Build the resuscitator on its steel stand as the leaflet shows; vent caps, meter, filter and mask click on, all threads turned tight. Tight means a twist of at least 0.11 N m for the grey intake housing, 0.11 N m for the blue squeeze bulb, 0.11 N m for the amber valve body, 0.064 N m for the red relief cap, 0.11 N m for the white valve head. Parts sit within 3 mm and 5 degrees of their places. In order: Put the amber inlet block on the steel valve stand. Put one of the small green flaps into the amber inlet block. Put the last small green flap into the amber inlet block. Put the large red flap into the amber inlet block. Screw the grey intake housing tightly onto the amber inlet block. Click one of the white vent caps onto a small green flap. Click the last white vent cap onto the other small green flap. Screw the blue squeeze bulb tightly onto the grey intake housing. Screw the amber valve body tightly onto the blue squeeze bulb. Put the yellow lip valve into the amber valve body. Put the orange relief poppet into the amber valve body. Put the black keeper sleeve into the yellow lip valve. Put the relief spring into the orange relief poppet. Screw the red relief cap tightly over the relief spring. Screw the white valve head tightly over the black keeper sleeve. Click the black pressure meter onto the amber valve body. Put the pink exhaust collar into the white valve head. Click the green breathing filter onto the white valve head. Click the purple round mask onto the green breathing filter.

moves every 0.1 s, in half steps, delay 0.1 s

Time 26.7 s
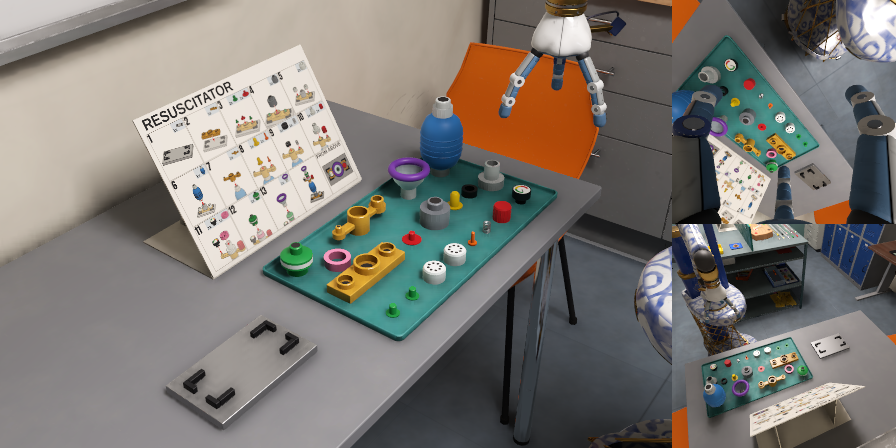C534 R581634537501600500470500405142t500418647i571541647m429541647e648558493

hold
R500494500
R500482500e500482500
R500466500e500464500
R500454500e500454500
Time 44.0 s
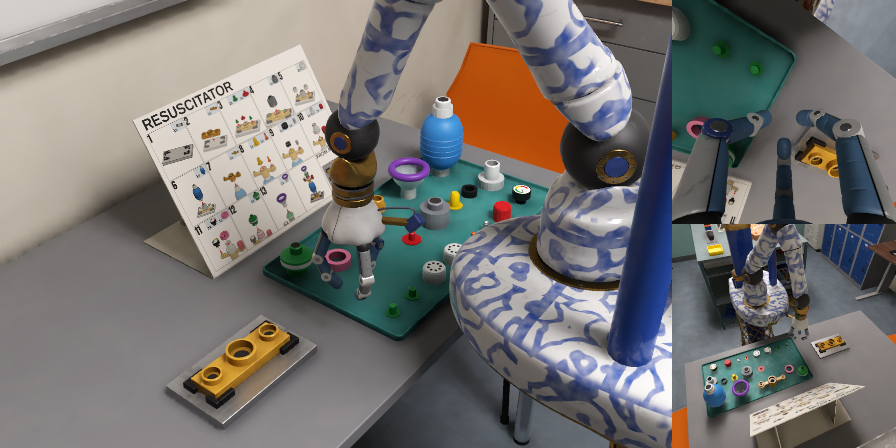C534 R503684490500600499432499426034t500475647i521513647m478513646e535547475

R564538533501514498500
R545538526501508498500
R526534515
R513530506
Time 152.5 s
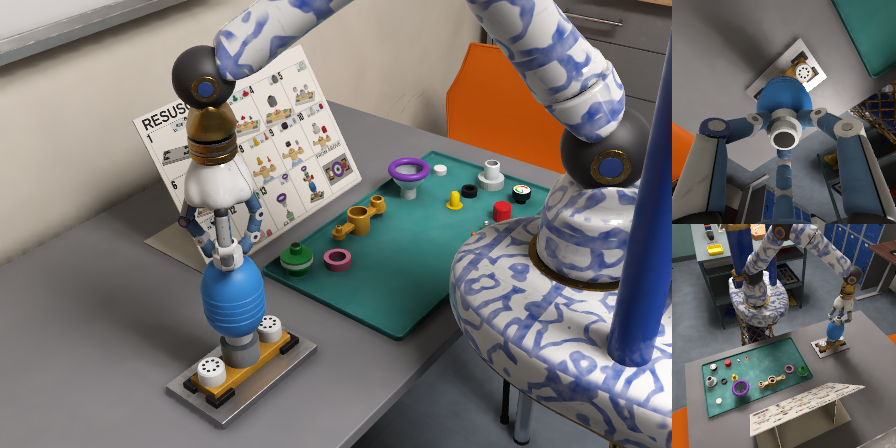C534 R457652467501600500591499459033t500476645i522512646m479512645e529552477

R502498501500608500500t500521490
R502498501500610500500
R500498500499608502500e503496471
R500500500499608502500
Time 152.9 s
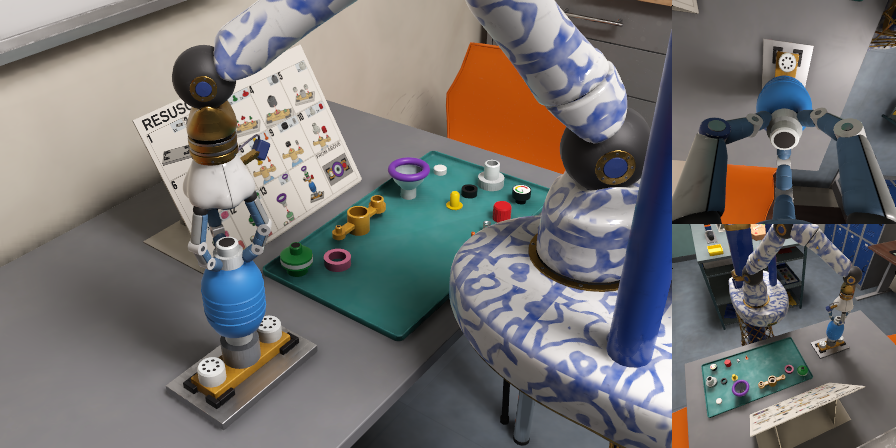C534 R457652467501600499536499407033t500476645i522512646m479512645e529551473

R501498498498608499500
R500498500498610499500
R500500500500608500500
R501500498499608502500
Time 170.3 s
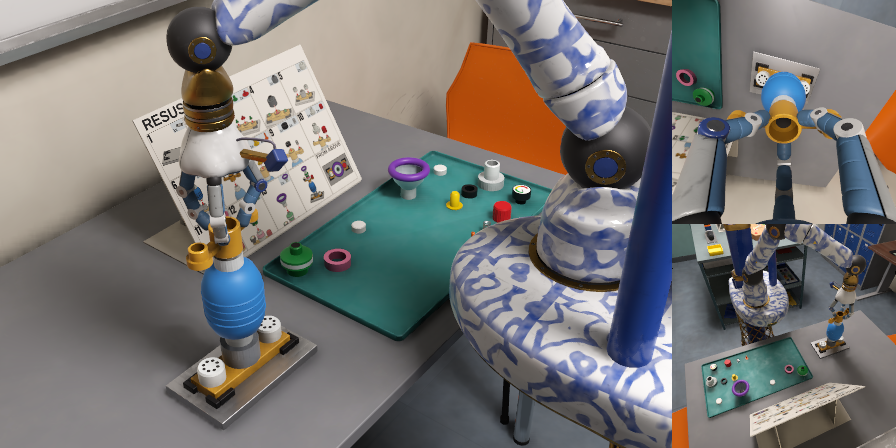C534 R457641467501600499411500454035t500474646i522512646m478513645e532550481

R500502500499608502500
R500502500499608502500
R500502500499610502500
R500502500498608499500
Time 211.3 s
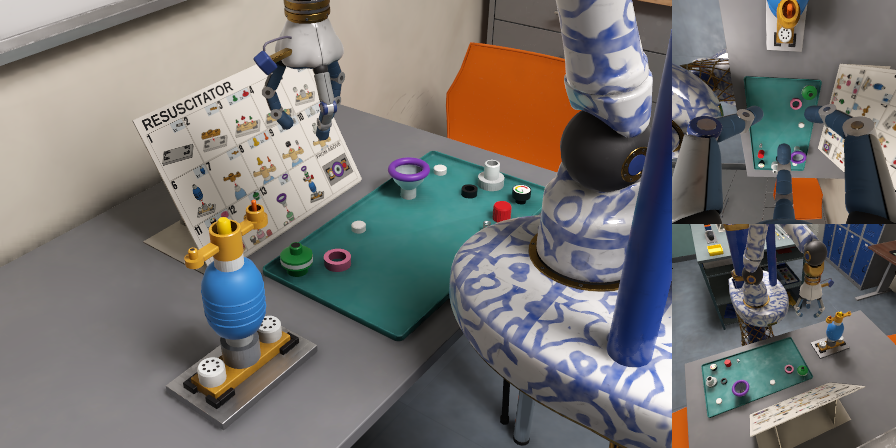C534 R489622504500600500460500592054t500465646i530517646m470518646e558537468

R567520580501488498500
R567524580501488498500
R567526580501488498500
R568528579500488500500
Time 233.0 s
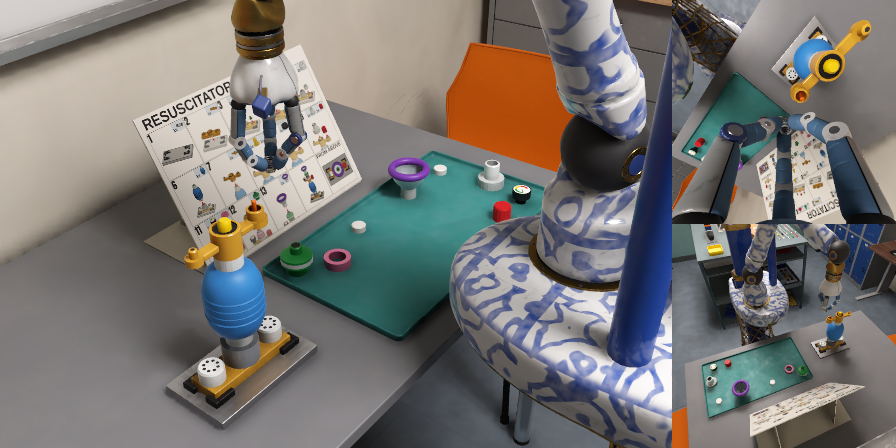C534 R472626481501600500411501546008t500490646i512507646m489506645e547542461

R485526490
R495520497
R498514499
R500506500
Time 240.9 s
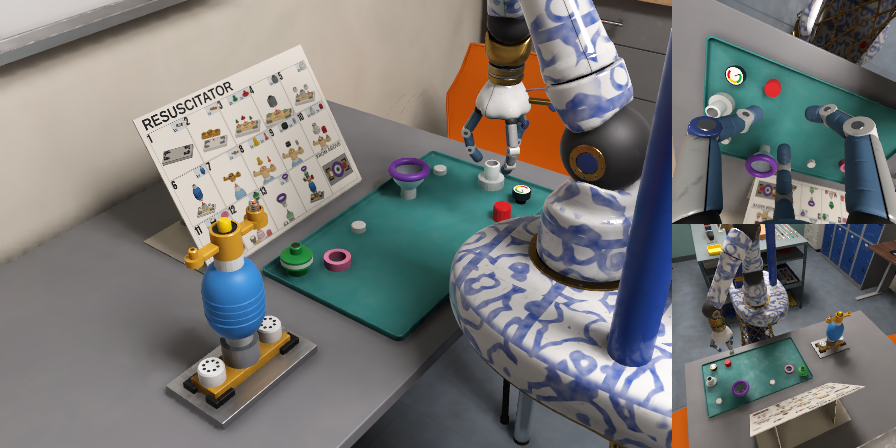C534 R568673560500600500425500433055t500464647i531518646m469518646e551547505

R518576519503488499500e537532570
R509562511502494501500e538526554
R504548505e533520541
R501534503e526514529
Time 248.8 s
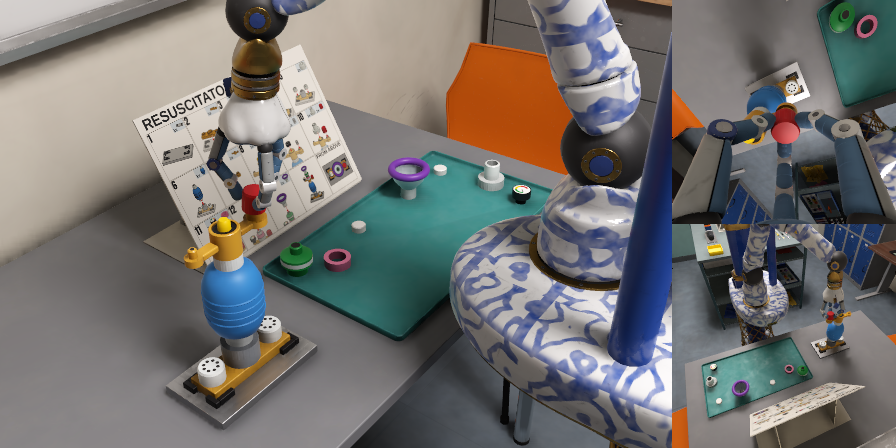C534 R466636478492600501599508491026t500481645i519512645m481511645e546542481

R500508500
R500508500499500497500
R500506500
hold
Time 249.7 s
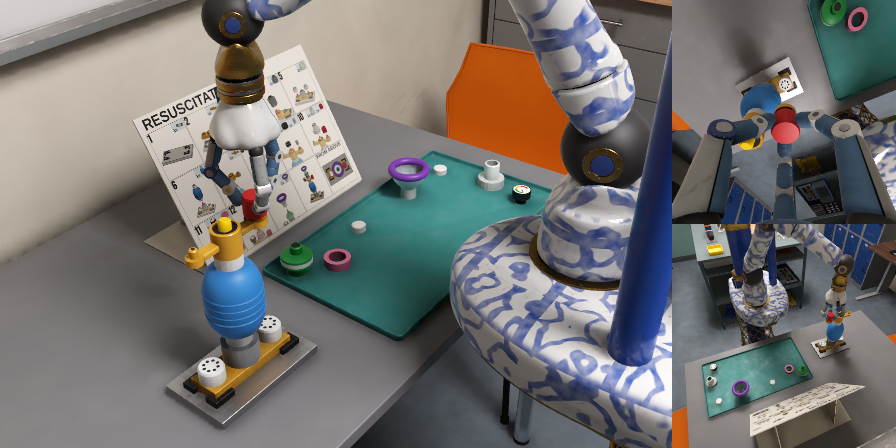C534 R466638478500600500599500486026t500481645i519512645m482511645e541544482

R501504503499598502500
R502504501497610501500
R502504501498614499500
R501504503498616499500
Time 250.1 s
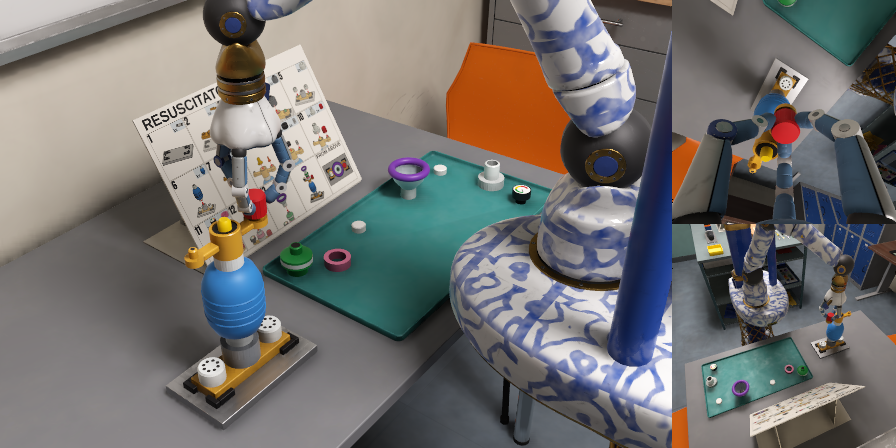C534 R466638479500600499570500429026t500481645i519511645m482511645e542544480

R502504501500612500500
R502504501500612500500
R502504501500614500500
R503504499499612502500
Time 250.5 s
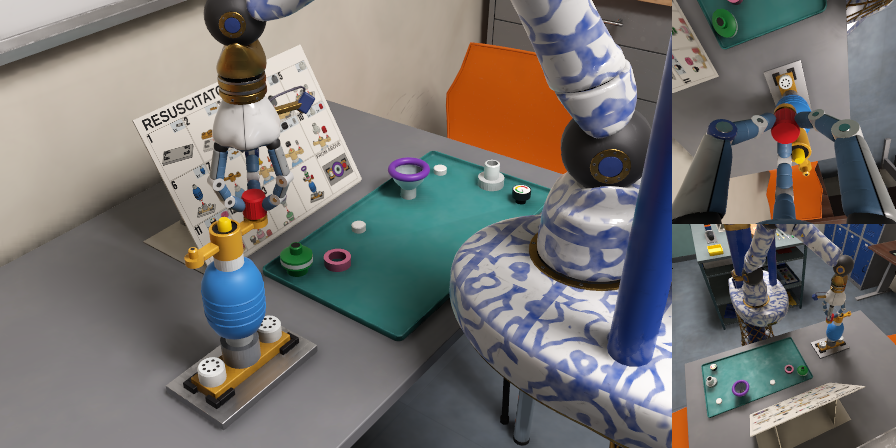C534 R466638479500600500495500400026t500481645i519512645m482511645e542543477

R503504499499612502500
R502504501497614501500
R502504501498614499500
R503504499498616499500
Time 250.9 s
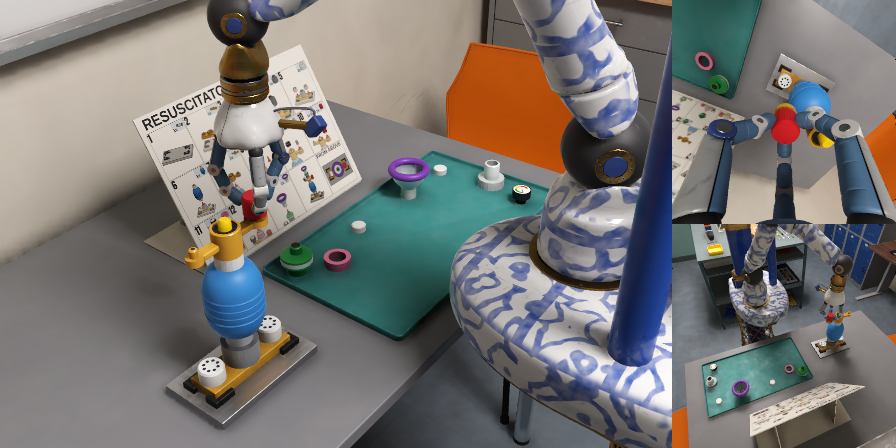C534 R467638479499600500424499435026t500481645i519512645m482511645e542543474

R501504498499614502500
R501504498499614502500
R501504498500614500500
R500504500498614499500e497504476
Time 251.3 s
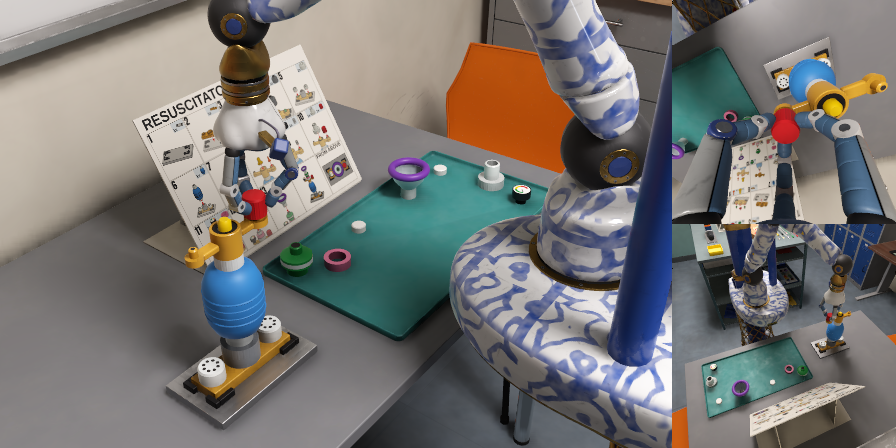C534 R467638478499600500401499512026t500481645i519512645m482511645e542543471

R500504500497616501500
R501504498499616502500
R500504500500612500500
R498504499500612500500
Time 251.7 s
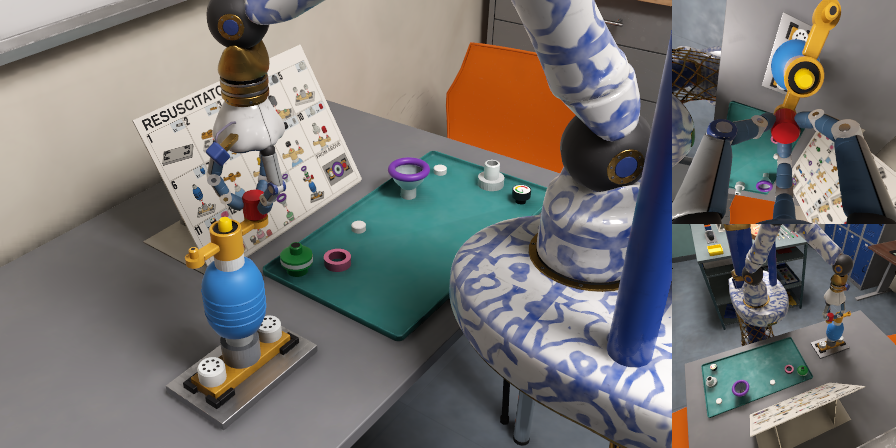C534 R467638478500600500442500582026t500481645i519511645m482511645e542543467

R498504499500612500500
R500504500499612502500
R497504501497614501500
R497504501498614499500
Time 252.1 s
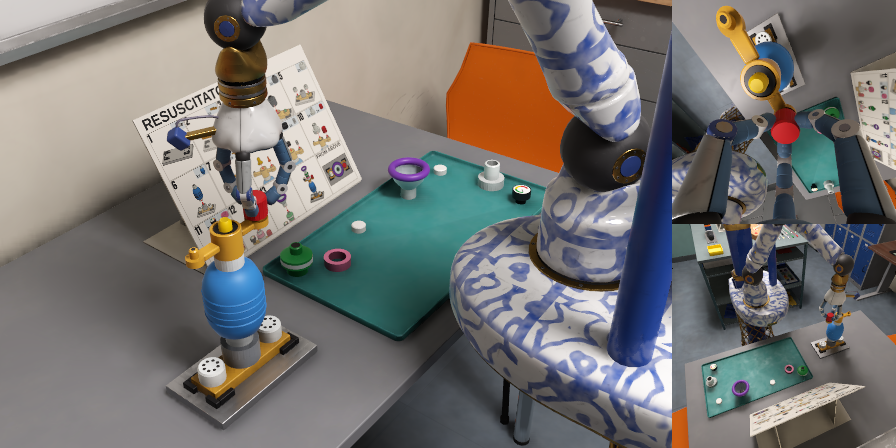C534 R467638478500600501520499598026t500481645i519511645m482511645e541544463

R497504501500614500500
R499504502500614500500
R501504503500612500500
R499504502500614500500e493510471
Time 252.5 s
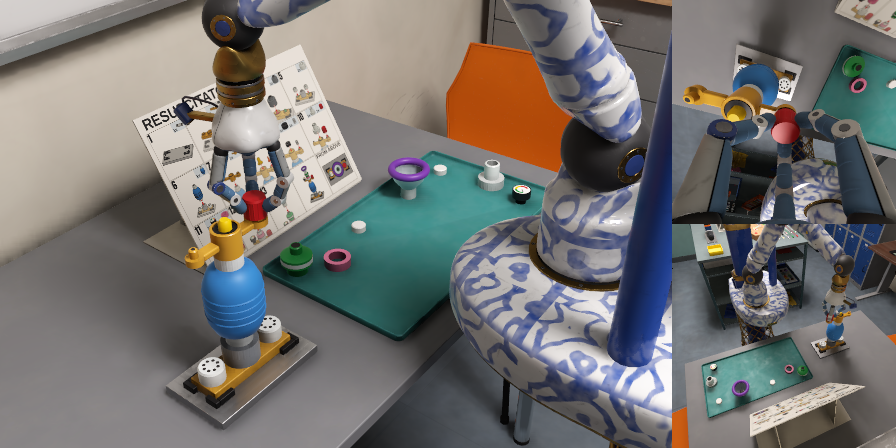C534 R466638478501600500585499552026t500481645i519511645m482511645e540545459

R500504500500610500500
R499504502500586500500e493512464
R501506503500560500500e487520448
R500504500500530500500e490518457
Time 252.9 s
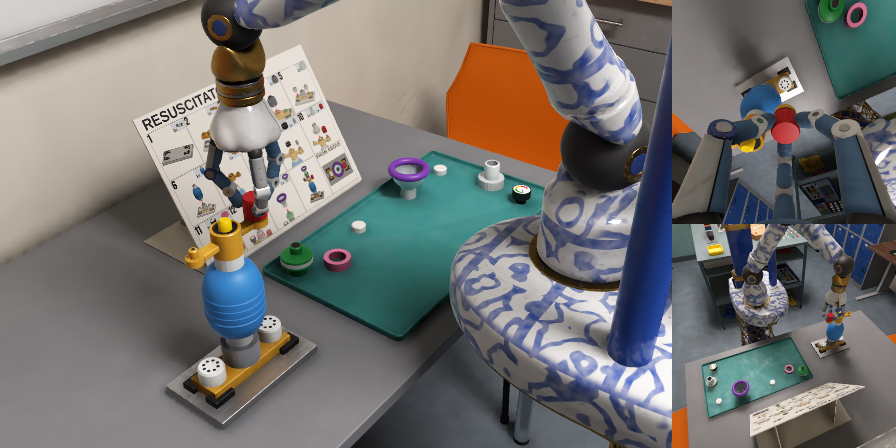C534 R466638478501600500598499480026t500481645i519511645m482511645e538547453

hold
hold
hold
Rt500516493i479489489m521487488
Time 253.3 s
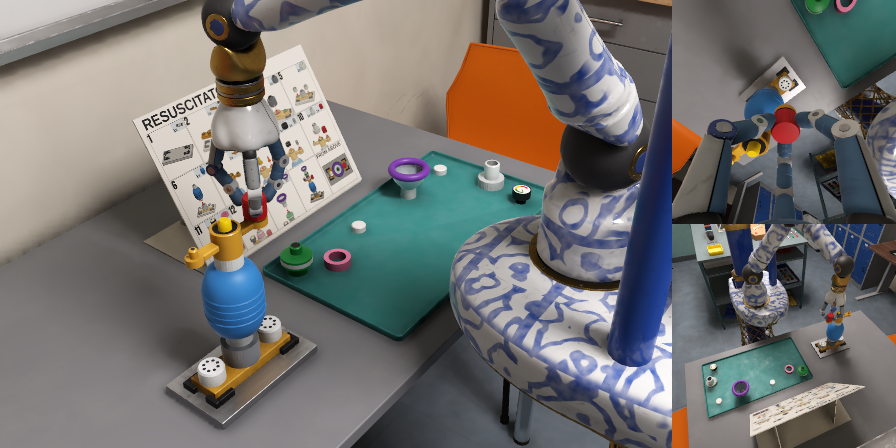C534 R466638478501600500595500467026t500481645i519511645m482511645e537550448

Rt500505498i492496497m507495497
Rt500499500i501500500m499500500
Rt500499500i501501500m499501500
Rt500499500i501501500m499501500
Rt500498500i501501500m498501500
Rt500493500i504502500m495503500
Rt500492500i505503500m494503500
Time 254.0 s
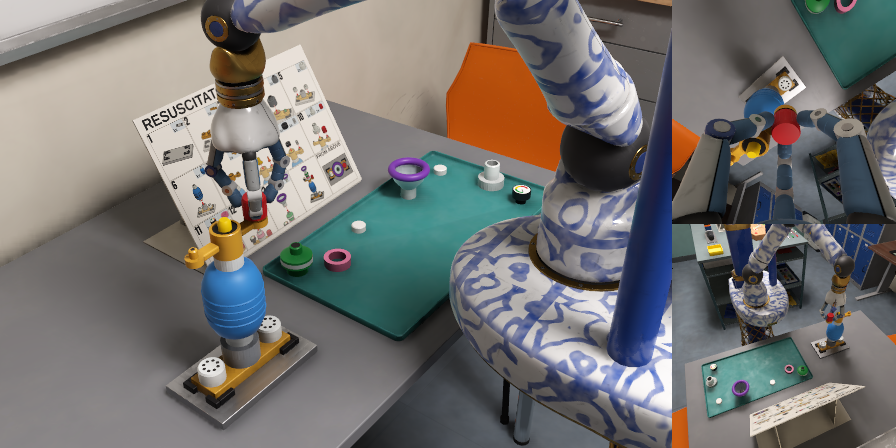C534 R466639478501600500595499467031t500478646i522513646m479513646e537550448

Ri504502501m496501501
Rm498500501
R500500500500498500500
R502496501500484500500e501504491
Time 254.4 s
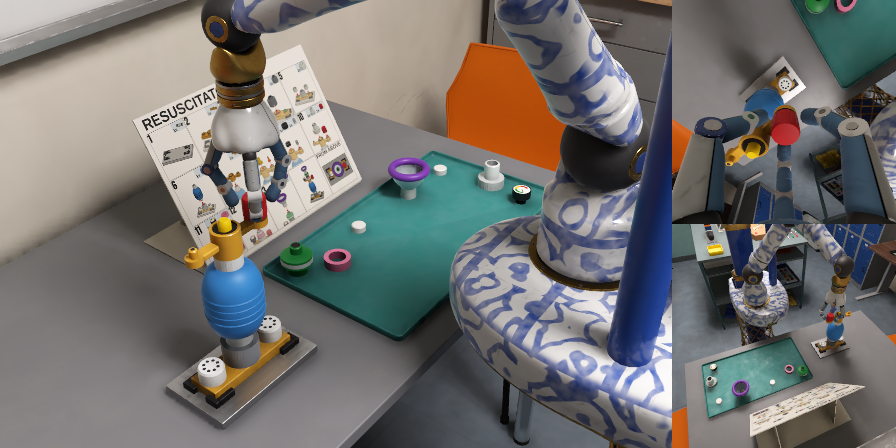C534 R466639478501600500595499467044t500471646i526515647m474515646e537550448

R504492501500466500500
R503494499500438500500e507492507
R502496501500414500500
R500498500500400500500
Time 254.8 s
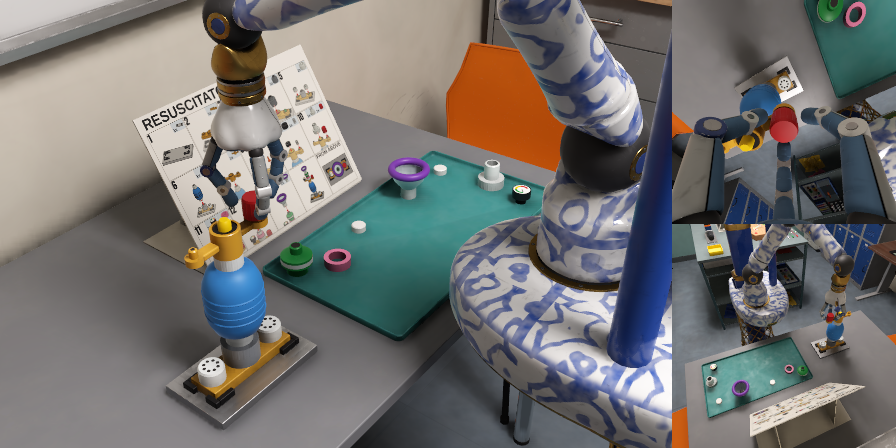C534 R467638478501600500600499493044t500470646i526516647m474515647e538549448

R500498500500394500500
R500500500500390500500
R500500500500390500500
R502500501502392501500
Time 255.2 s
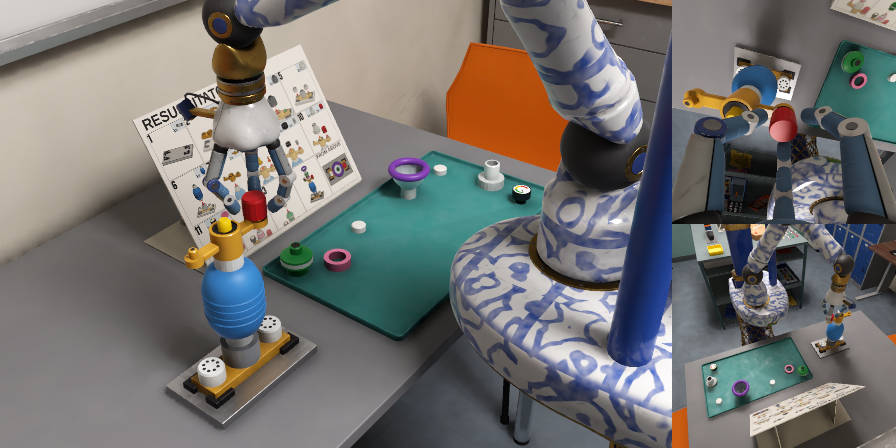C534 R467638478501600500577499564044t500470646i526515647m474515647e539547454

R502498501502392501500
R500498500500392500500
R497498501500390500500
R499500502500390500500
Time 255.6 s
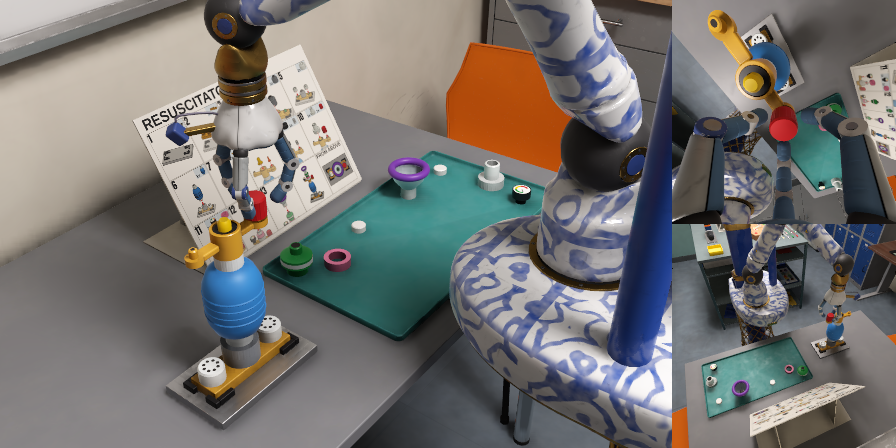C534 R467638478500600501507499600044t500470646i526515647m474515647e540545459

R502500501500390500500
R500500500500390500500
R500500500500390500500
R500500500500390500500
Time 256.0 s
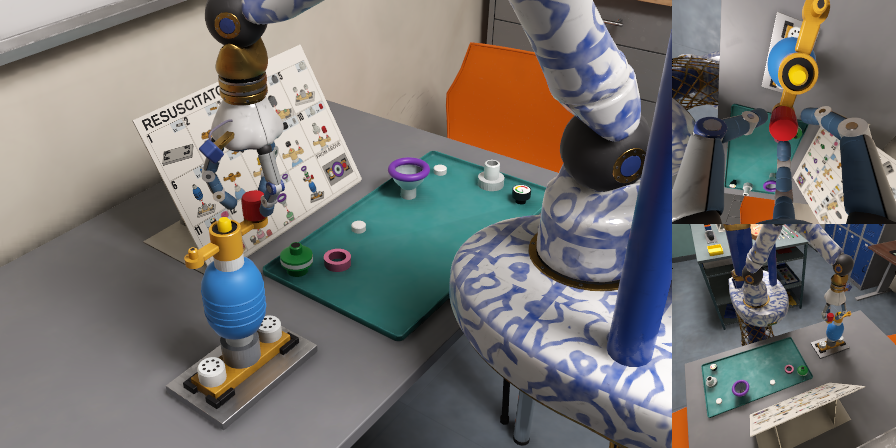C534 R467638479500600500432500574044t500470646i526515647m474515647e541544464

R500498500501390498500
R500498500503390499500
R500500500502390501500
R502500501500390500500e502500508
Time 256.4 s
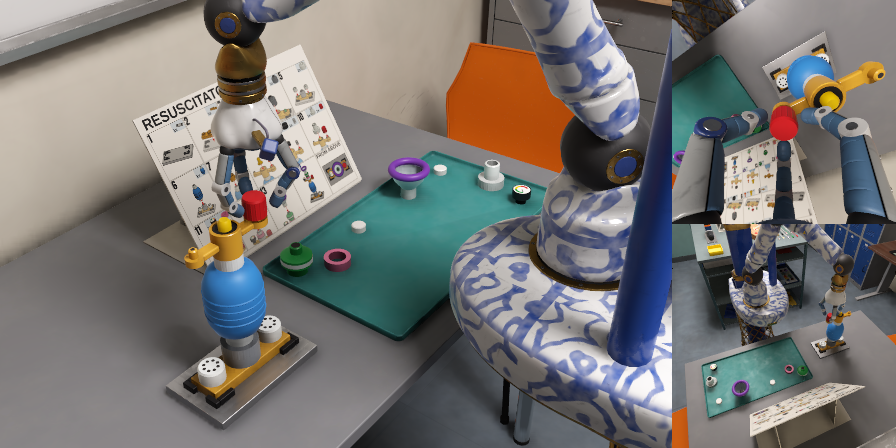C534 R466638478500600500400500502044t500470646i526515647m474515647e541543468

R500500500500390500500
R498500499501390498500
R502500501503390499500
R502500501500390500500
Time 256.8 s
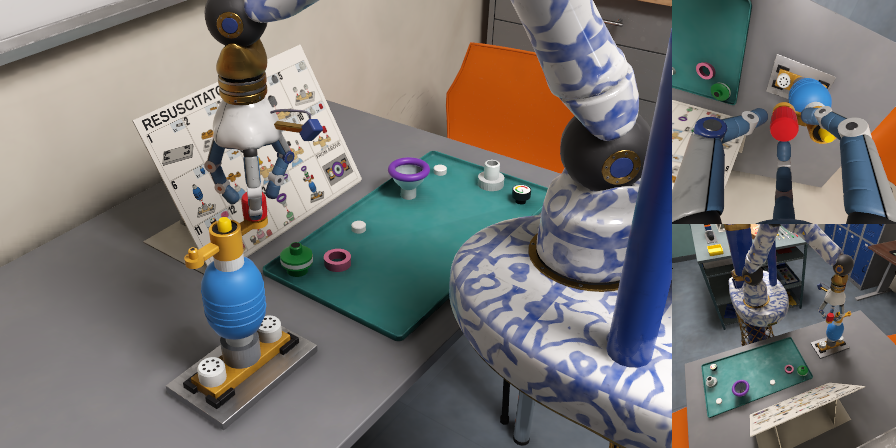C534 R466638479500600500430500429044t500470646i526515647m474515647e542543470

R500498500500392500500
R500500500500390500500
R500500500502390501500
R500500500502392501500
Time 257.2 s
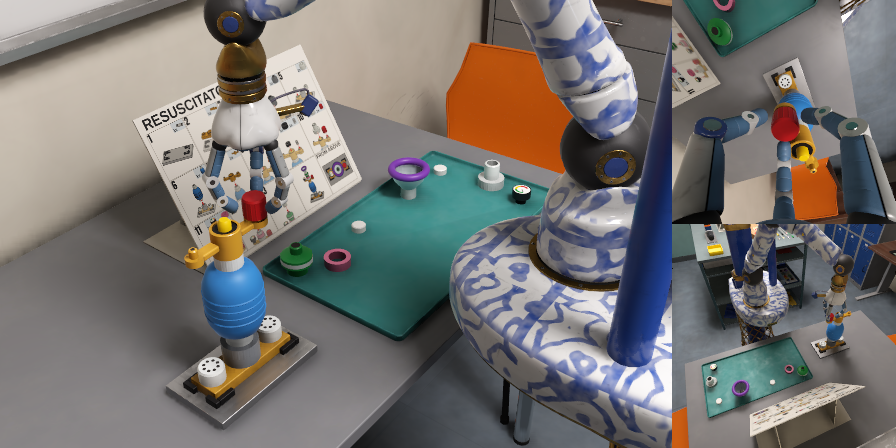C534 R466638479500600499504499400044t500470646i526515647m474515647e542543474

R500500500503390499500
R500500500501390498500
R500498500500394500500
R502498501500418500500
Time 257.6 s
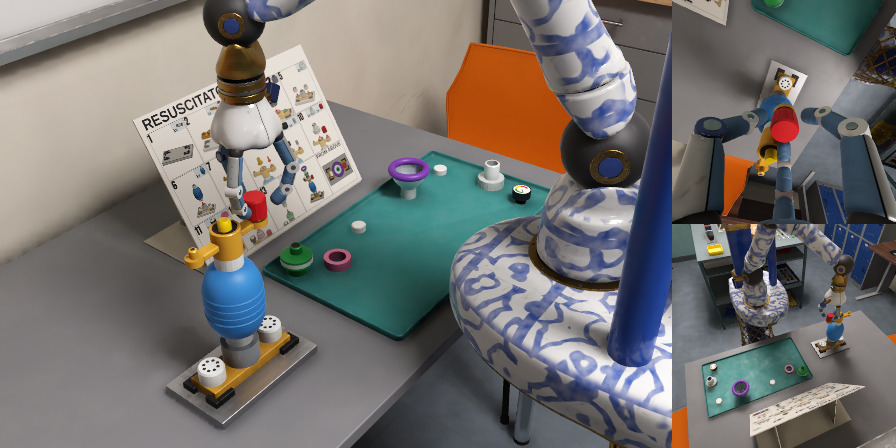C534 R466638478501600500575500433044t500470646i526515647m474515647e542544477

R502500501500446500500e500498500
R500500500500472500500
hold
hold
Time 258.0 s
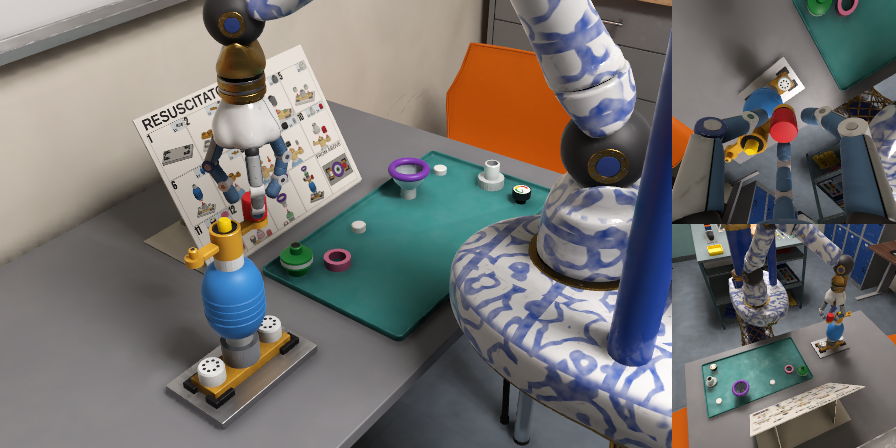C534 R467638479501600500596499472044t500470646i526515647m474515647e542543478

R500502500500500500500t500501501i497498500m503499500
R499504497t500507501i493495500m507496500
Rt500511500i490494500m510494500
Rt500504498i495497498m505497498
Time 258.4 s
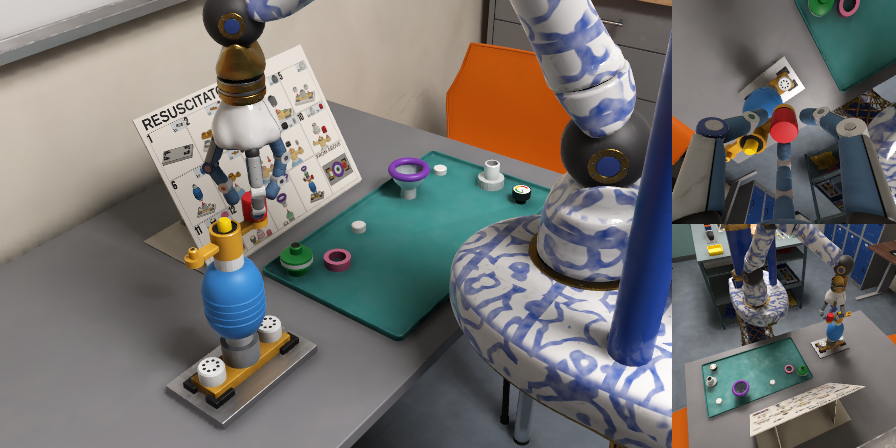C534 R466638478501600500596499473039t500472647i524514647m476514647e541544478

Rt500510495i486492493m514492493
R500500500500504500500t500518491i476486486m523487486
R500498500500520500500t500523489i472484482m528484482
R500498500500544500500
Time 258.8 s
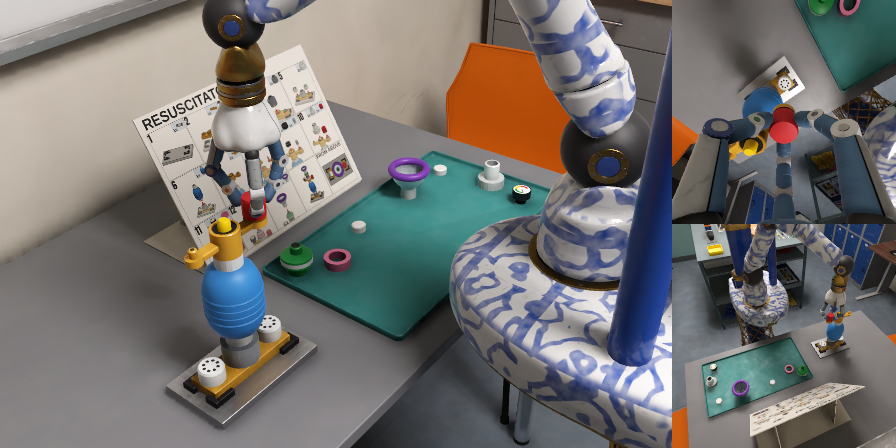C534 R466639478501600500596499472027t500478645i519510646m481510646e541544478

R500498500500574500500
R500498500499598502500t500521490
R502498501499610502500i472486483m526484483
R502498501500612500500
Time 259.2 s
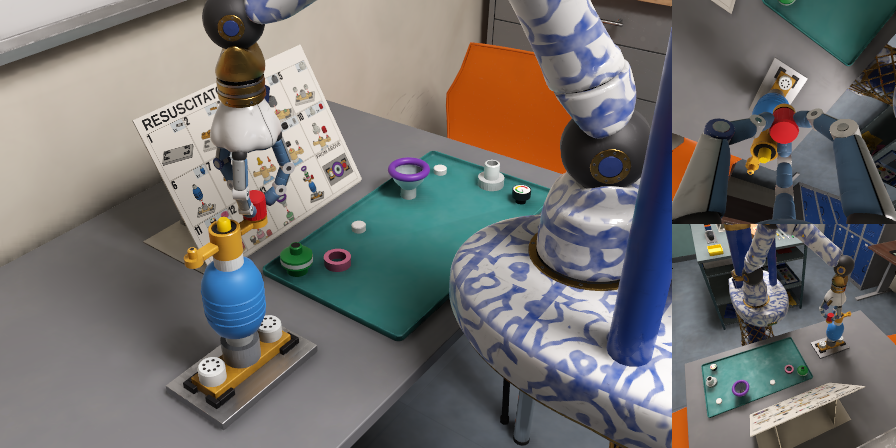C534 R466639478500600500571500429026t500479645i519510646m482511645e541544476

R500500500498612499500
R500500500497612501500
R500498500500612500500
R500498500500612500500
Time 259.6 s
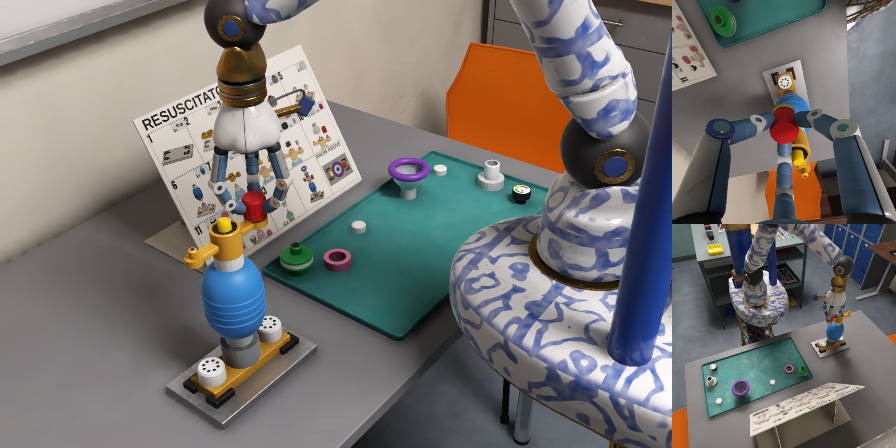C534 R466639478500600499496499400026t500479645i519510646m482511646e542543474

R500500500500612500500e500502478
R500500500497612501500
R498500499497612501500
R500500500500612500500
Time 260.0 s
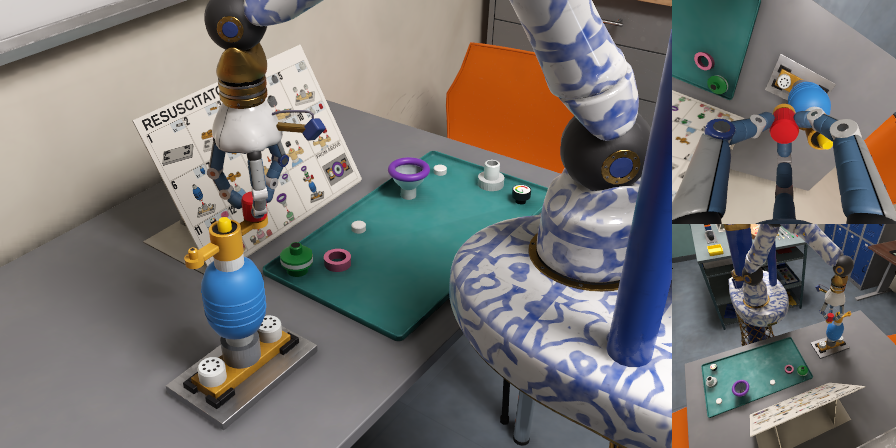C534 R467639478500600500424500435026t500479645i519510646m482511646e541544470

R500500500500612500500
R500500500499610502500
R500500500499612502500
R500500500497612501500e498502477
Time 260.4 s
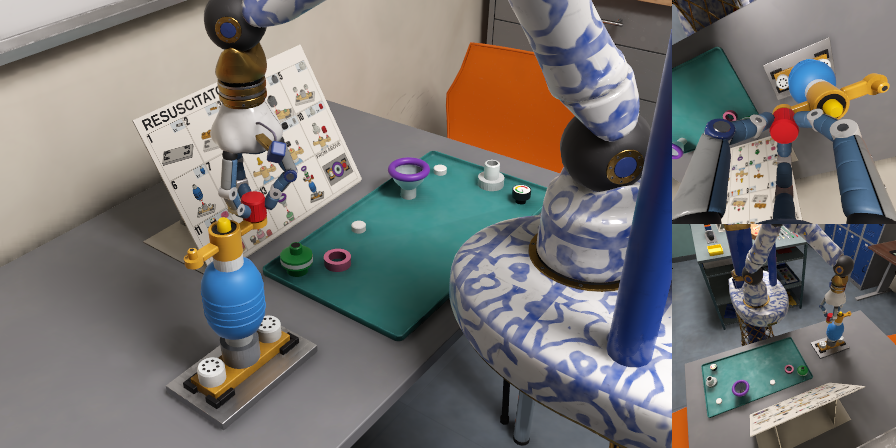C534 R466639478500600500401500512026t500479645i519510646m482511646e541544467

R500500500497612501500
R500500500500612500500
R500500500500612500500
R500500500500612500500i472486482m526483482
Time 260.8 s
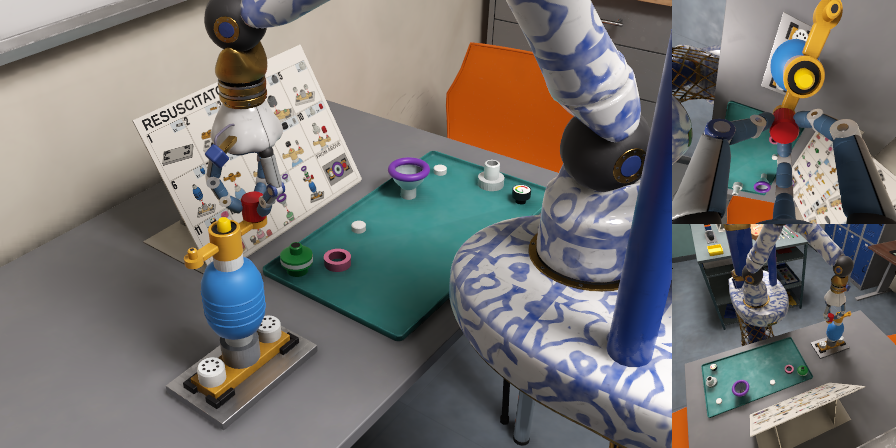C534 R466639478500600500442500581026t500479645i519510646m482511646e540545462

R500500500500612500500
R500500500500610500500
R500500500499612502500
R502500501499614502500e497508472
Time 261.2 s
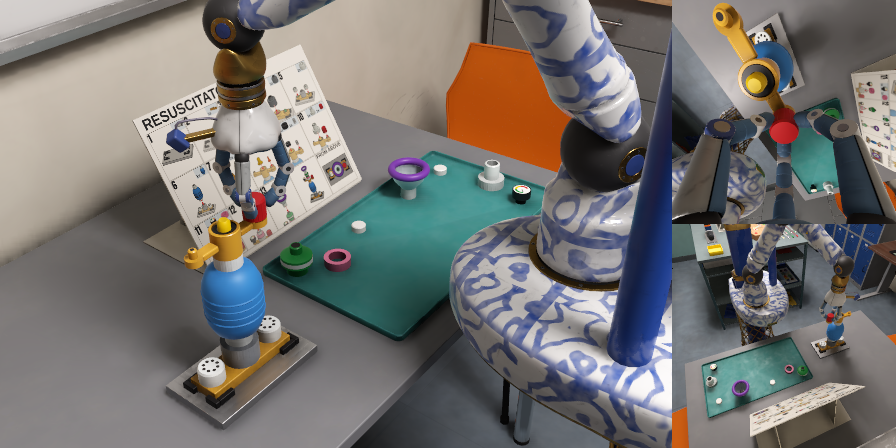C534 R466639478501600500519500598026t500479645i519510646m482511646e539546459

R502502501500614500500
R500502500500612500500
R500500500498610499500
R500502500498608499500
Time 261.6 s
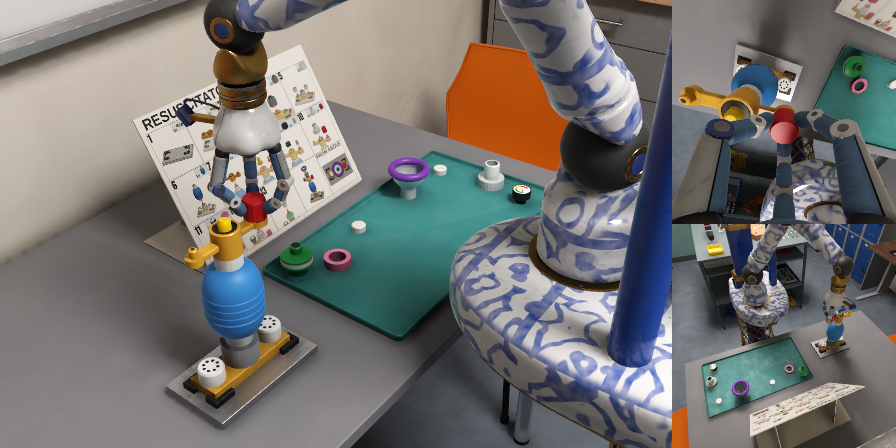C534 R466639478500600500586500552026t500479645i518510646m482511646e539547453

R500502500500592500500
R501502498500572500500
R500500500500552500500t500520490m525482483
R502500501501538498500e492512476
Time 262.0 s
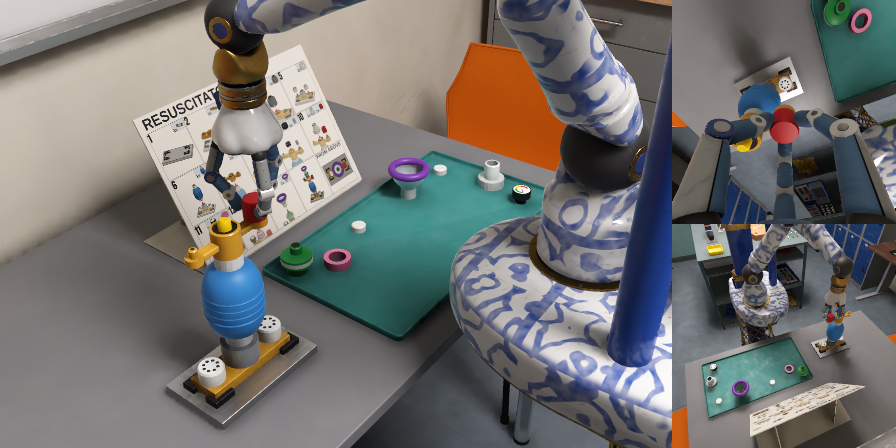C534 R466639478500600500599500487025t500479645i519509646m483511645e538549448

R500502500501522498500
R500500500500508500500i469490482m522480483
hold
Ri468491482m520478484
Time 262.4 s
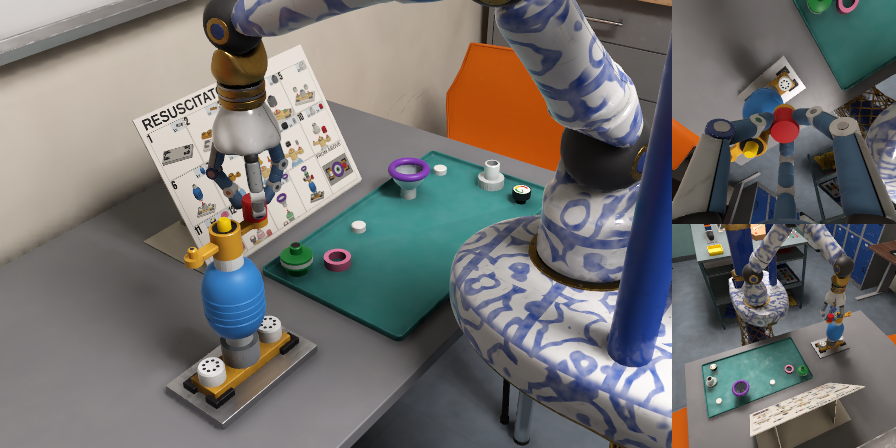C534 R466639478500600500595500469025t500479645i521507646m485513645e537551445

Rt500516493i475493488m518486489
Rt500505498i491498497m506494497
Rt500499500i501500500m500501500
Rt500499500m499500500
Rt500498500i501501500m498500500
Rt500498500i501501500m498500500
Rt500494500i504504500m494502500
Rt500488500i509508500m486505500
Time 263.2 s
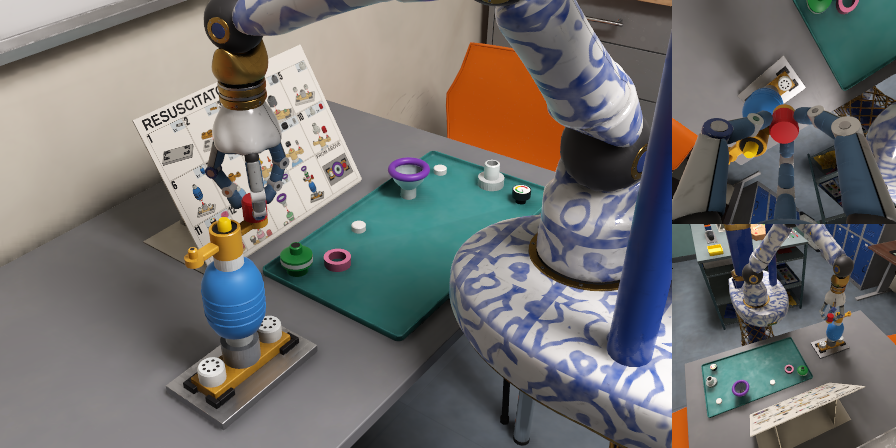C534 R466639478500600500595500469031t500476646i523508646m482514646e537551445

Rt500488500i509509500m485505500
R500500500m490503500
Ri503504500
hold
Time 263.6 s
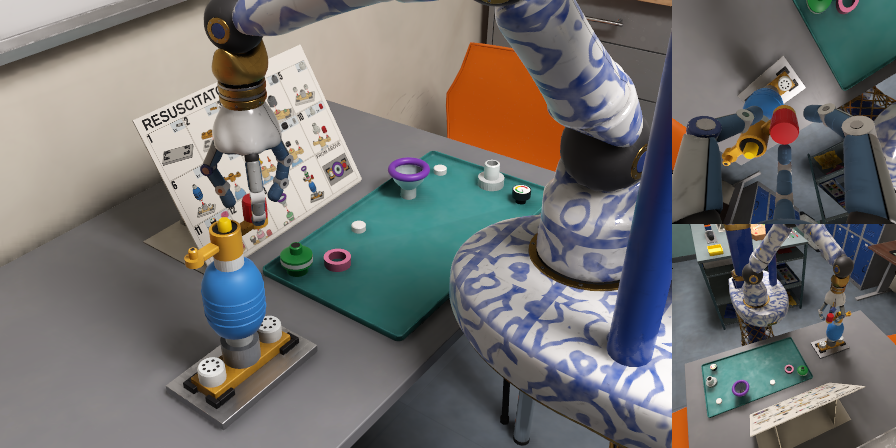C534 R466639478500600500595500469056t500464646i531517646m468519646e537551445

R500498500t500499501m500500501
R500492500e499502494
R502482501e502504489
R503470502e505502489
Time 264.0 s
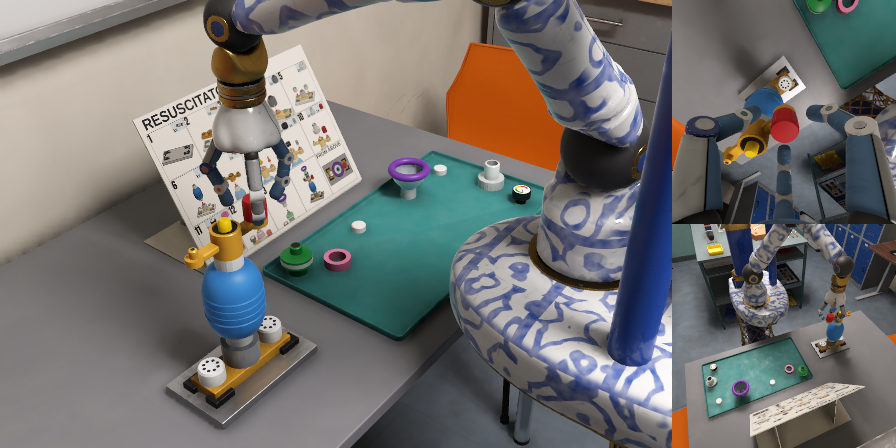C534 R466638478500600500595500469059t500462647i532518646m467519647e537551445

R507460507e506502487
R517460521500490500500e511494495
R530466537500478500500e522482514
R549474557500464500500e533468534
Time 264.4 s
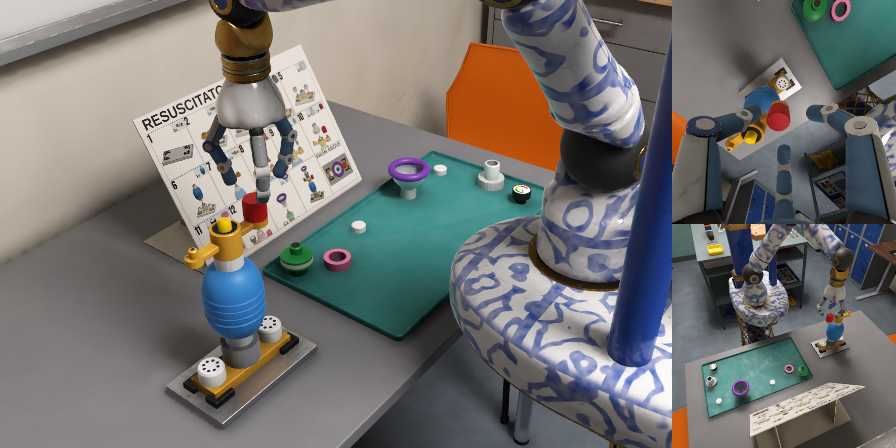C534 R469631481500600500597500474059t500462647i532518646m468519647e539551443

R562482570501452498500e542462549
R569490577501444498500e544462556
R571496581501440498500e549464567
R573502582500438500500
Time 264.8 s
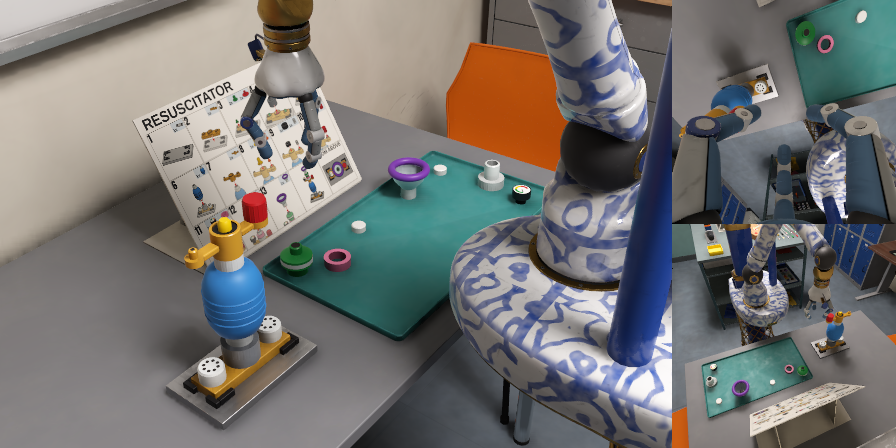C534 R482627496500600500599500510059t500462647i532519646m468519647e547543452

R574506583500436500500
R574508583503436499500
R573510582503436499500
R573514582503436499500
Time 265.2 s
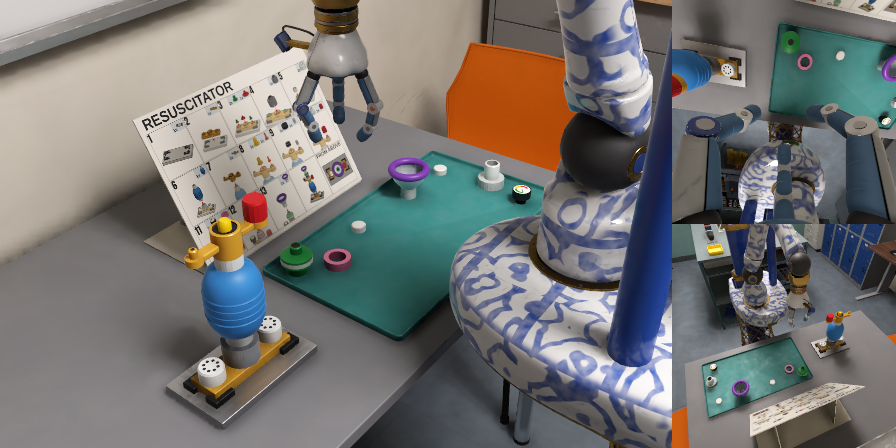C534 R498629513500600500584500554059t500462647i532519646m468519647e558537466

R573516582501436498500
R571518581501438498500
R569520580503438499500
R570522583503436499500
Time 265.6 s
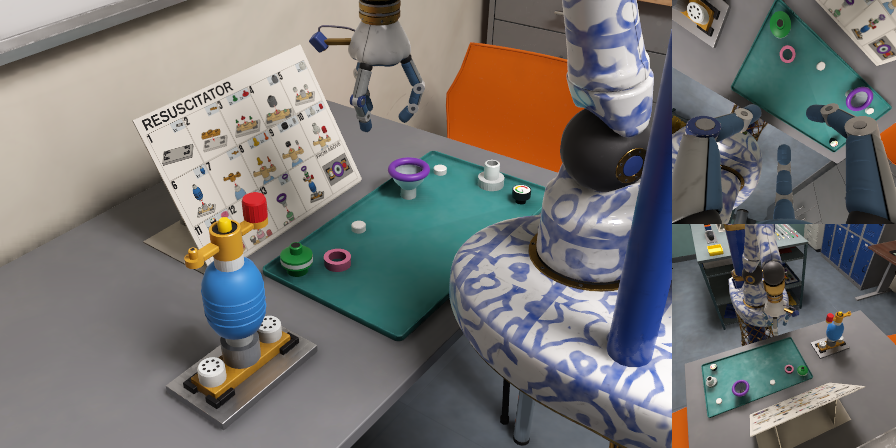C534 R514632531500600499551501586059t500462647i532519646m468519647e562536473

R571524581503436499500
R569528580503436499500
R572530579501434498500
R571532581501434498500
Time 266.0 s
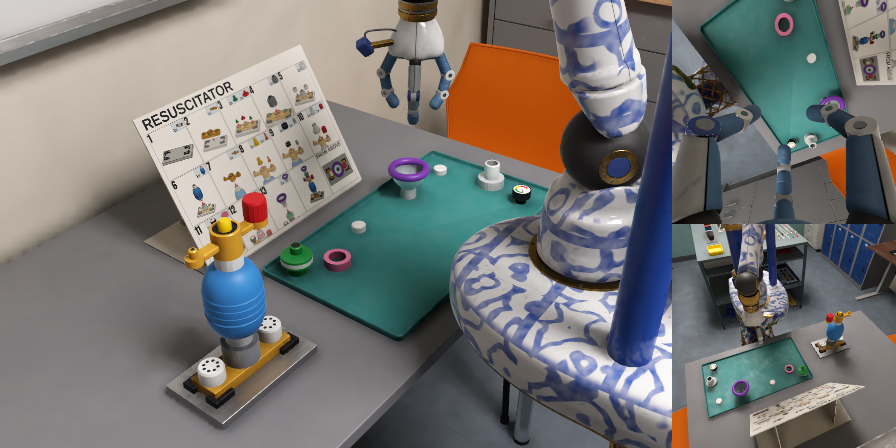C534 R529638547499600500506500600059t500462647i532519646m468519647e558538479

R569534580503436499500
R569536577503438499500
R569540577503436499500
R567544576503436499500
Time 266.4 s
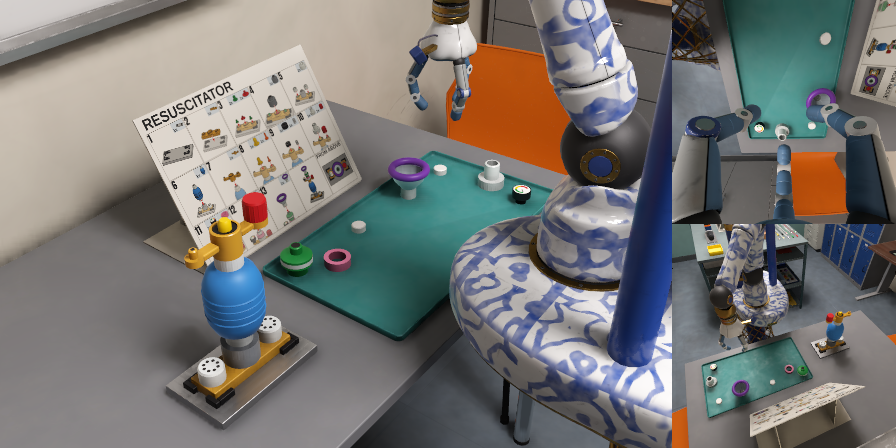C534 R544646564499600499461500592059t500462647i532519646m468519647e552542491

R565548575503436499500
R565552572501436498500
R563556571501436498500
R558564568503436499500e514544579
